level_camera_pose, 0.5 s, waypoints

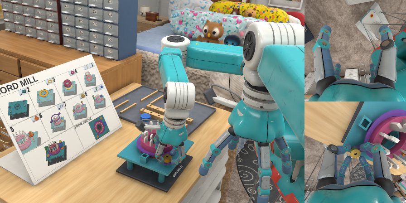R 73 545 756, -6 98 17, 67 -9 74, 33, tips 0 -23 123, 24 0 123, 0 24 123, -24 0 124. L 177 335 439, 0 100 0, -9 0 100, 126, tips 0 73 123, 73 0 123, 0 -73 123, -73 0 123. Base. Camera 1380, 2 44 90, 100 -5 0
R518636439494598517567491574033t500500500i500500500m500500500r500500500 L544584360500600500491500600126t500500500i500500500m500500500r500500500 B500500500

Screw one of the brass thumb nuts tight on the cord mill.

R518637439494598517567491574033
